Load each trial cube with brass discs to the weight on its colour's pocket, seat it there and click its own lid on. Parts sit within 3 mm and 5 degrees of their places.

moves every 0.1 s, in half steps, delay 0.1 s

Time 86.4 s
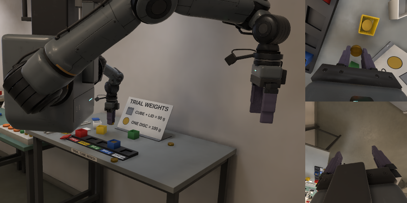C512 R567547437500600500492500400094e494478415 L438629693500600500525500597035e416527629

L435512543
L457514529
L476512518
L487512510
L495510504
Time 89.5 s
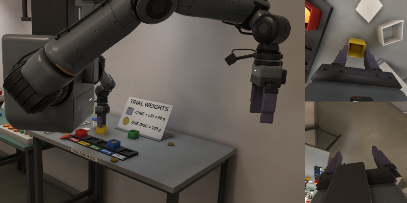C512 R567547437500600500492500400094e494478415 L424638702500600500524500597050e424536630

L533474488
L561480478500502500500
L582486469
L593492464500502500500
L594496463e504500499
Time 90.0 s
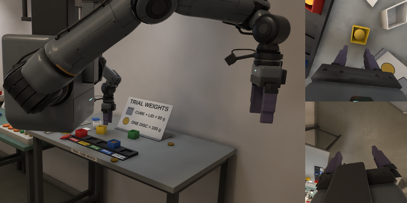C512 R567547437500600500492500400094e494478415 L437632697500600500525500597050e422530630

L595498464499502498500e512506503
L597500463e521506505
L595502464498502501500e534506505
Re498500501 L597500463e536506505
L594500463500502500500
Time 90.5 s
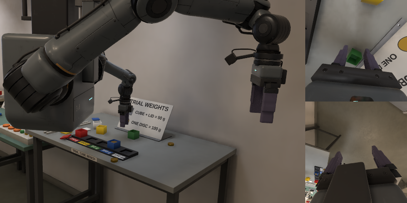C512 R567547437500600500492500400094e494478415 L463631687500600500527500596050e426530631

L595500464
L595502464500502500500
L598500465
L595500464500502500500
L595500464
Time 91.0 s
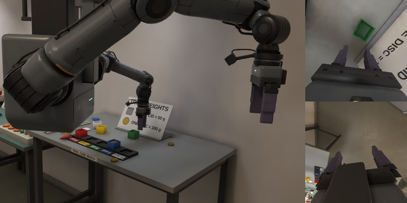C512 R567547437500600500492500400094e494478415 L489631677500600500528500596050e439532631

L595500464500502500500
L595502464
L593504464500502500500
L585508467
L574510472499502498500
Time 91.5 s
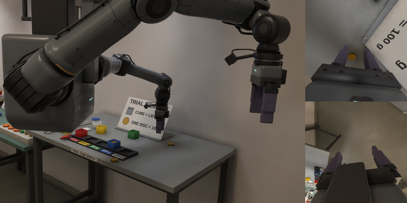C512 R567547437500600500492500400094e494478415 L516632667500600500530500595050e459536629

L555514480
L538516487
L520514493
L508512497
hold
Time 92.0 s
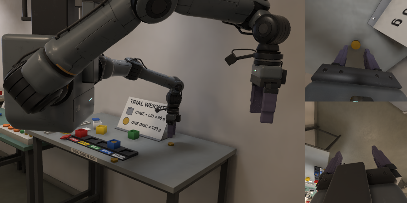C512 R567547437500600500492500400094e494478415 L529635661500600500531500595050e472539624

hold
L500500500
hold
hold
L498520501e508500497
L498540501
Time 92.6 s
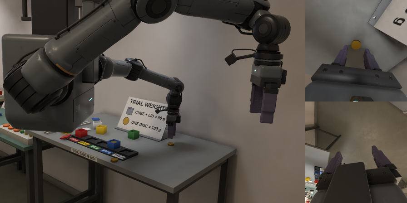C512 R567547437500600500492500400094e494478415 L529637661500600500531500595050e472540624

L502544499
L500540500
L500526500
L500516500
hold
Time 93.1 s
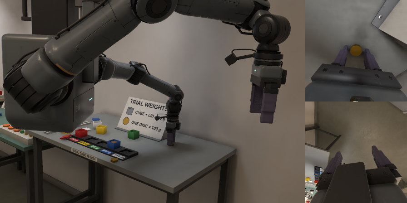C512 R567547437500600500492500400094e494478415 L529647661500600500531500595050e476543621

hold
L500500500500500500460
L500500500500500500460
L500500500501500502460
hold
L500500500500500500464
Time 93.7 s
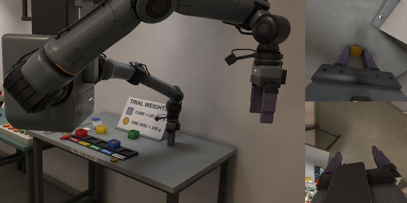C512 R567547437500600500492500400094e494478415 L529647661500600500531500595036e476544621

L500500500
hold
hold
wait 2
L500482500
L500462500
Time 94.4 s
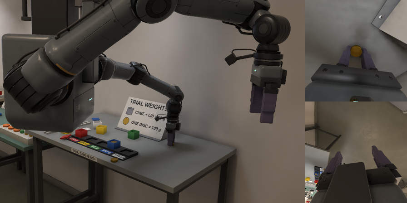C512 R567547437500600500492500400094e494478415 L529647661500600500531500595035e476544621

L501442502
L501432502
L500440500
L499458498
L499480498
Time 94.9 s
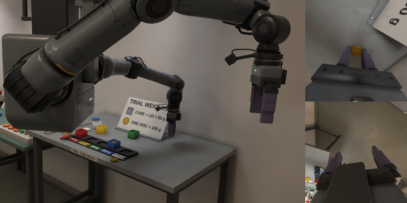C512 R567547437500600500492500400094e494478415 L529632661500600500531500595035e471537624

L500494500
hold
hold
B498502502
B491507507
B480515514
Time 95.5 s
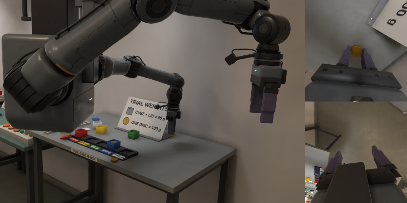C512 R567547437500600500493500400094e494478415 L529630661500600500530500595035e470537625

B470522521
B462528528
B455532532
B451535535
B449536536
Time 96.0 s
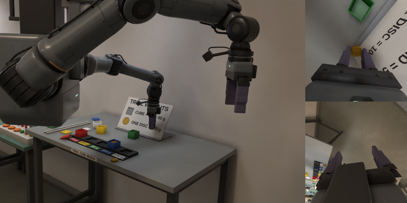C512 R554547463500600500501500400094e483478435 L497630684500600500522500598035e441537642

B450536536
L502500499 B453534534
B458530530
B465525525
B474519519
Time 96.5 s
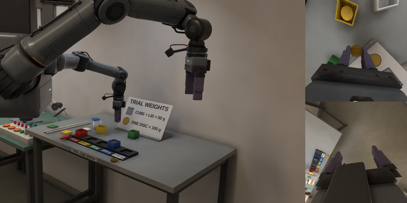C512 R530547501500600500514500401094e463478464 L444630712500600500509500600035e395537663

B484512512
B494505505
hold
hold
hold
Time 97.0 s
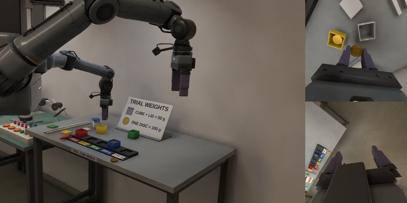C512 R522547512500600500518500402094e457478472 L427630719500600500505500600035e380537668

hold
hold
hold
L498500491500504500500
L496500478500508500500
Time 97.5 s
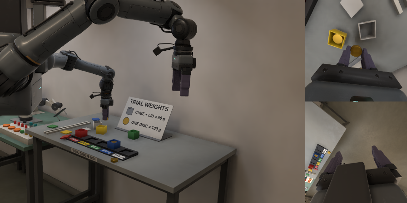C512 R522547512500600500518500402094e457478472 L428630719500600500505500600035e381537668

L493498463500510500500
L490498453500514500500
L489502448499518498500
L492506449499518498500
L495510459498514501500
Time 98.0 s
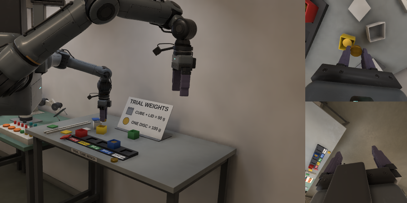C512 R522547512500600500518500402094e457478472 L425630709500600500517500599035e369535669

L496512471498510501500
L496512485
L496510495
hold
hold
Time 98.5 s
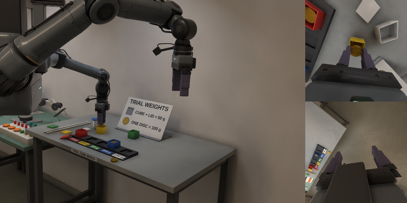C512 R522547512500600500518500402094e457478472 L424634702500600500524500597035e366535669

L501500502
hold
hold
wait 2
L500508500
L500516500
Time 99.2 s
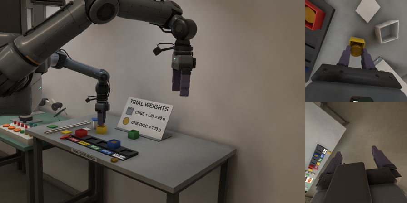C512 R522547512500600500518500402094e457478472 L424634702500600500524500597035e366535669

L500516500
L500512500500500500529
L500508500
hold
hold
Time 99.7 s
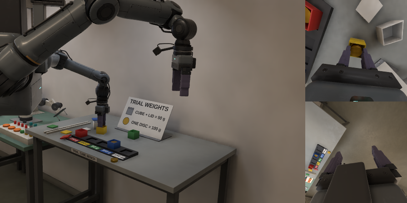C512 R522547512500600500518500402094e457478472 L424638702500600500524500597036e367536669

hold
hold
hold
hold
L500516500
L500530500
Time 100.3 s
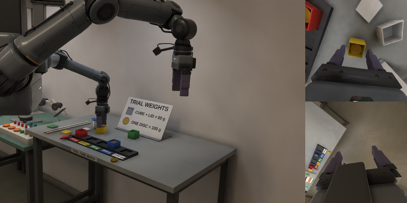C512 R522547512500600500518500402094e457478472 L424638702500600500524500597064e367536669

L500526500
L500514500
hold
L500502500
L500500500502500499460
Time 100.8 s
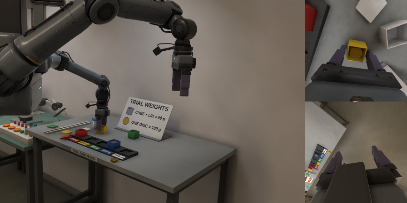C512 R522547512500600500518500402094e457478472 L424643702500600500524500597064e369537669

L500500500500500500460
L500500500500500500460
hold
hold
L500500500500500500460
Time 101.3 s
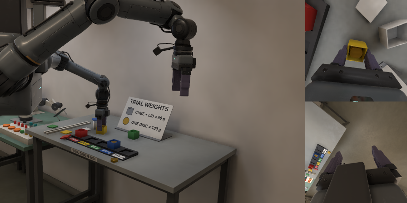C512 R522547512500600500518500402094e457478472 L424643702500600500525500597050e369537669

L500500500500500500490
L500500500500500500490
L500500500500500500490
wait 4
L500484500
L499468498
L497452490500506500500
L497444475500510500500
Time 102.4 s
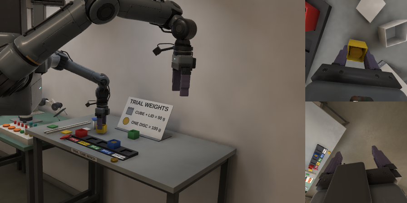C512 R522547512500600500518500402094e457478472 L424640702500600500525500597049e368536669

L495448456500514500500
L490460440500518500500
L488474430498518501500
L490484426498518501500
L490494423498520501500
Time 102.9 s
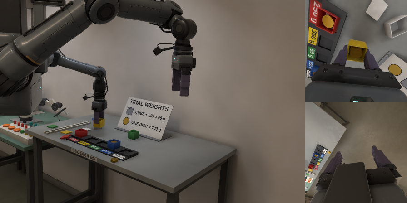C512 R522547512500600500518500402094e457478472 L422628688500600500538500593049e357533669

L488500424499520498500
L488504424499518498500
L488510427498518501500
L491518437500516500500
L493524450500514500500
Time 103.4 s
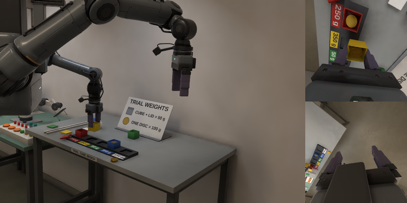C512 R522547512500600500518500402094e457478472 L419629667500600500554500584049e351532668

L493526468498510501500
L498526484500508500500
L501518494
L500510497
hold
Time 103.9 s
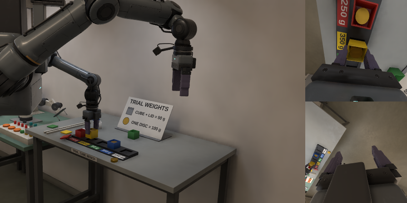C512 R522547512500600500518500402094e457478472 L417636659500600500561500579049e353533668

hold
L500498503
hold
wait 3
L500504500
L500510500
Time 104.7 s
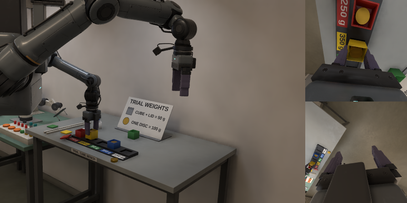C512 R522547512500600500518500402094e457478472 L417636659500600500561500579049e353533668

L500514500
L501514502
L501514502
L500510500
L500506500
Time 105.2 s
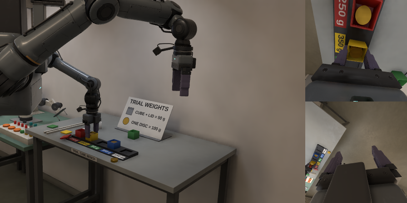C512 R522547512500600500518500402094e457478472 L417641659500600500561500579049e355533668

hold
hold
L500498500
hold
hold
hold
L500500500500500500515
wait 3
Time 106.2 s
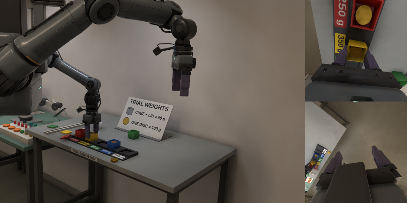C512 R522547512500600500518500402094e457478472 L417641659500600500561500579056e355533668

hold
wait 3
L500482500
L502460499500502500500
L506444491500512500500
L515440479500524500486
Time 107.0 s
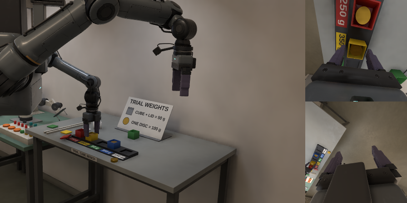C512 R522547512500600500518500402094e457478472 L417637659500600500562500579064e354533668

L528458457498532501500
L539480439498534501500
L546492428500536500500
L547498426500536500500
L545500427500534500500
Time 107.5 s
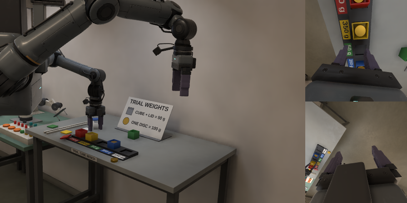C512 R522547512500600500518500402094e457478472 L425627646500600500582500558050e361534669

L546500428500534500500
L545502427500536500500
L545502427500536500500e583510491
L545500427498534501500e586502486
L548498427500534500500e590492481
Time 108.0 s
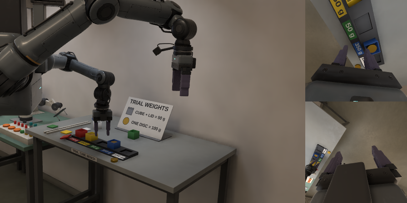C512 R522547512500600500518500402094e457478472 L438628626500600500596500527050e383538668

L546500428500536500500e597476473
L546500428500536500500e597466466
Re500500500 L545498429500534500500e592470459
L545502429500534500500e584482455
L536514441500532500500
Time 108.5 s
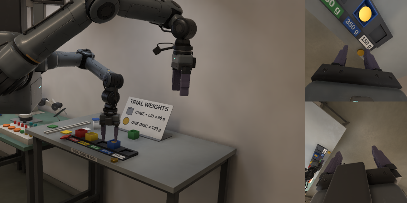C512 R522547512500600500518500402094e457477472 L451627606500600500600500493050e409532659

L529524451497528500500
L517532473500520500500
L507532490500514500500
L502524496499508498500
L500516500
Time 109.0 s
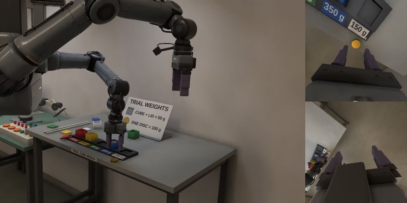C512 R522547512500600500518500402094e457478472 L457634595500600500596501470050e421535651

L500508500
L500502500500500500500
L500500500
hold
hold
L500520500
